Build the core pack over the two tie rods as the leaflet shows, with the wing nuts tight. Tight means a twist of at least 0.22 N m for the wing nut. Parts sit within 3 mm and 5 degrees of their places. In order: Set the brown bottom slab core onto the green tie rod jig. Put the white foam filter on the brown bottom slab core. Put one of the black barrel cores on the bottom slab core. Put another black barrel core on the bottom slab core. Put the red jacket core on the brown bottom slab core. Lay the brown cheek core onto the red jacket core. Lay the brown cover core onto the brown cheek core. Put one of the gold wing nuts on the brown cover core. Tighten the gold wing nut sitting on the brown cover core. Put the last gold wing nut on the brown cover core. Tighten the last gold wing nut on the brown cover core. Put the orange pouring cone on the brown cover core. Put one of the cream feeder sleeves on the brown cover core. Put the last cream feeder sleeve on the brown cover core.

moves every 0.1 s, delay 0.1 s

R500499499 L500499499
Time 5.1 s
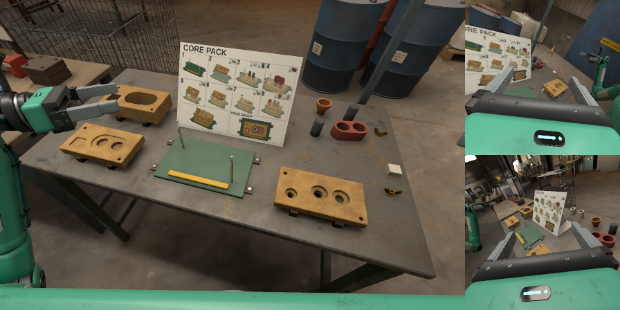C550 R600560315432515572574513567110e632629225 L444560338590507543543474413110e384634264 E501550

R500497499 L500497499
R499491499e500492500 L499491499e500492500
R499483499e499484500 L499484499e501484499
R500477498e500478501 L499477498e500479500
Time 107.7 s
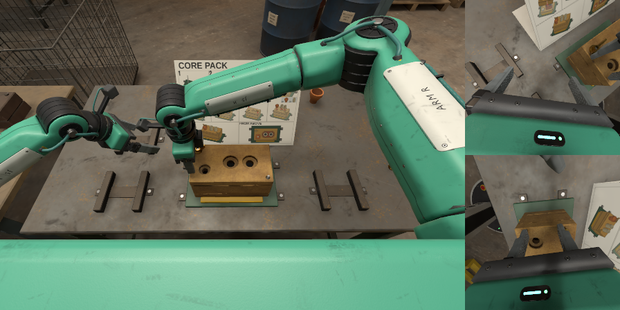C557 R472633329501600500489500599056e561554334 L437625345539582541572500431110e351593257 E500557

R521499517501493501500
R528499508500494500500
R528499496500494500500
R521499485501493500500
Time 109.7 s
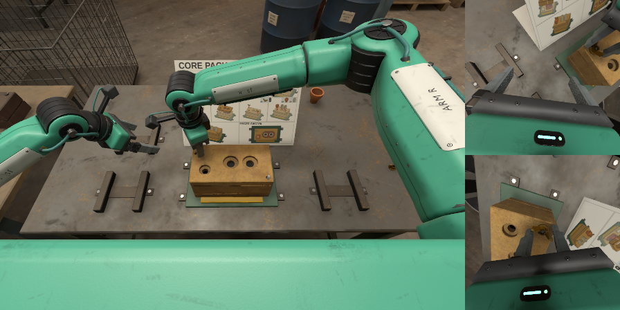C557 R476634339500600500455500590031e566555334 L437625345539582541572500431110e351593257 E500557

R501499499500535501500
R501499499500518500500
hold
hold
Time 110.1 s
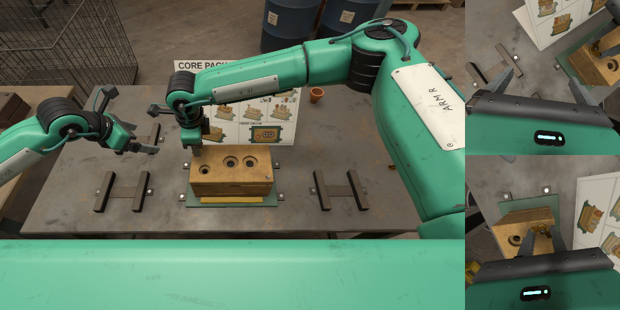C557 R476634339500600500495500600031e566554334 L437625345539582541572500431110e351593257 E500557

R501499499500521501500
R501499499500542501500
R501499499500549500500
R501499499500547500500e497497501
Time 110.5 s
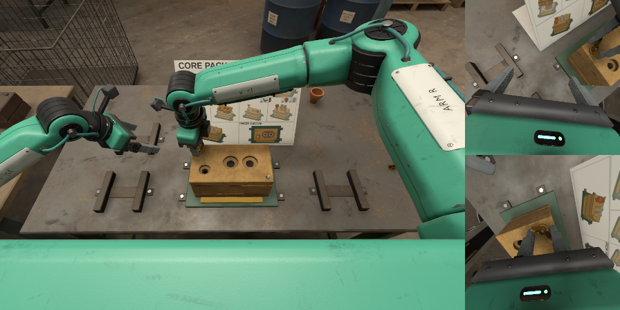C557 R476634339500600500527500596031e566555334 L437625345539582541572500431110e351593257 E500557

R500499499500529500500
R501499499501510500500
hold
R501499499500501500500
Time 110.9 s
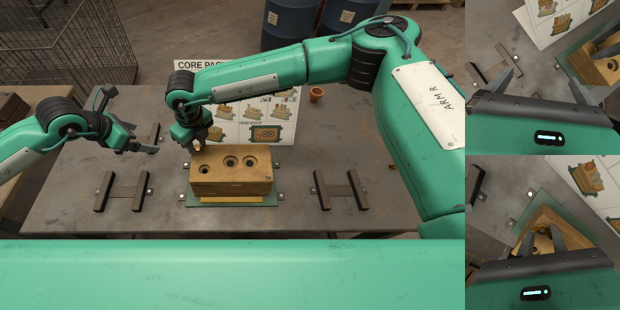C557 R476633339500600500565500576033e566553334 L437625345539582541572500431110e351593257 E500557

R501499499500501500525
hold
hold
hold
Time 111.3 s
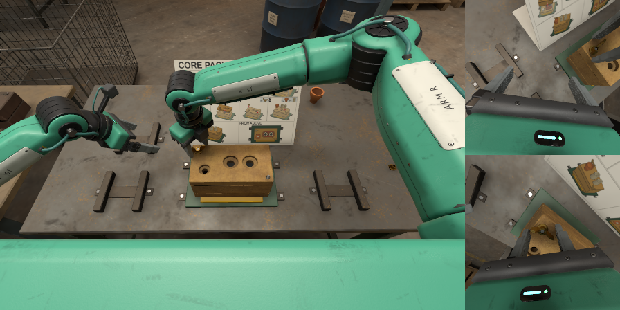C557 R476633339500600500566500576057e566553334 L437625345539582541572500431110e351593257 E500557

R501497499
R501487499
R504477499
R518476500500502500500
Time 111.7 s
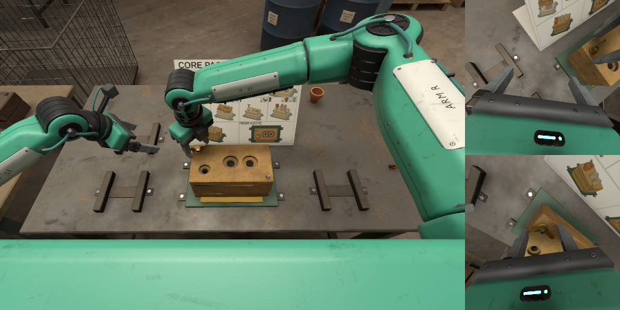C557 R476631339500600501566500575058e566552334 L437625345539582541572500431110e351593257 E500557

R534482500500504501503
R547489502501506501500
R553496502501507501504
R554499502501507501500
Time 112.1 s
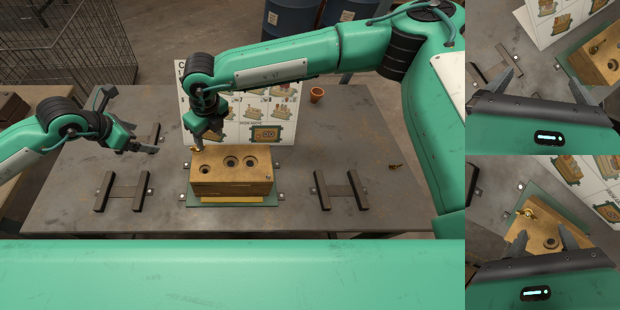C557 R489623340499600501570500571061e580547332 L437625345540582541572500431110e351593257 E500557

R553500502501507501500
R553500502501507501500
R553499502501506500503
R554499502501506500500e546496477
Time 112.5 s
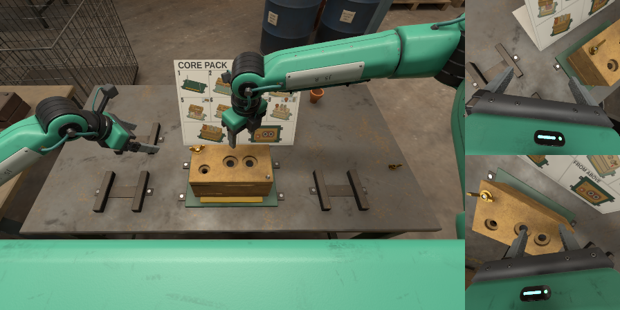C557 R512623341497600503577500563062e603547326 L437625345540582541572500431110e350593257 E500557

R553499502501507501500
R553499502501507501500
R553500502501506500500
R554500502501506500500e539500467
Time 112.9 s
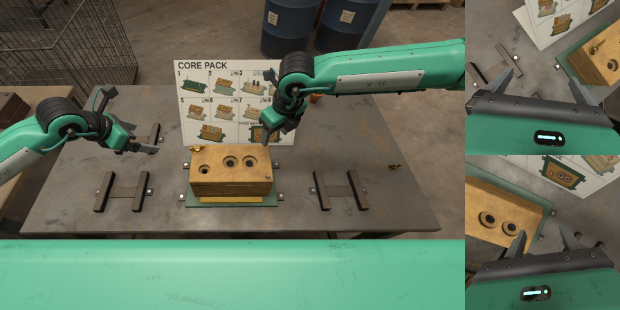C557 R535623343496600505583500555065e624546314 L436625345539582541572500431110e350593257 E500557

R553499502501507501504e536499465
R552499502501507501500
R553500502501507500500
R553502502502507500500
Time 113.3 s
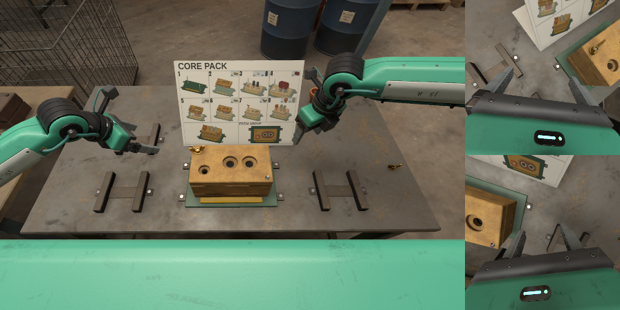C557 R559624344496600507589500547069e641547297 L436626345539582541572500431110e350594257 E500557

R553505501502507500500
R552508500501507500500
R551510500501507500503e518503466
R551513499502507500500
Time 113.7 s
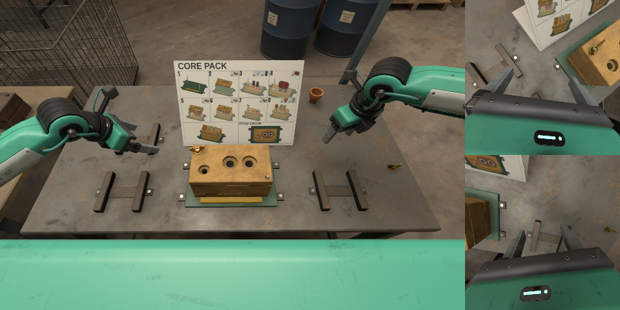C557 R582626345496599510593500537069e653550280 L436626345539582541572500431110e350594257 E500557

R550515499502506500500
R550519498501507500500
R548521498502507500500
R547523497502507500500
